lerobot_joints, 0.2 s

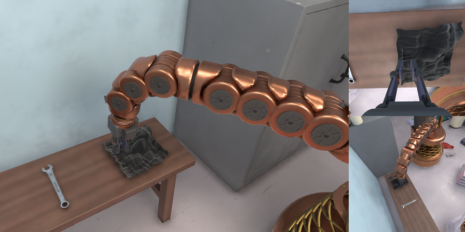R joints 41 27 2 2 -7 27 37, 584 -552 384, 2 -18 -98, -99 -15 0, 18. Torso joints 117. Camera 779 65 1023, -40 -67 -62, -89 45 9
{"j1.pos": 40.6, "j2.pos": 27.0, "j3.pos": 1.8, "j4.pos": 2.1, "j5.pos": -6.9, "j6.pos": 27.5, "j7.pos": 37.5, "grip.pos": 19, "t1.pos": 116.8}

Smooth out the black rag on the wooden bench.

{"j1.pos": 41.7, "j2.pos": 25.9, "j3.pos": 2.7, "j4.pos": 2.5, "j5.pos": -4.6, "j6.pos": 29.1, "j7.pos": 34.3, "grip.pos": 13, "t1.pos": 116.8}
